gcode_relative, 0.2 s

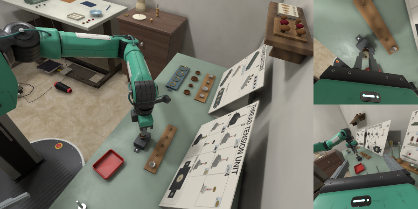R 551 -38 207, 30 95 -7, 94 -30 -17, 110. L 528 378 95, 0 0 -100, 79 -61 0, 19. Camera 795 40 695, -37 59 -72, 79 60 8

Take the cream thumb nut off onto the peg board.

T2 G91 G1 X0.1 Y0.7 Z1.1 A0.0 B0.0 C25.2 S0.0
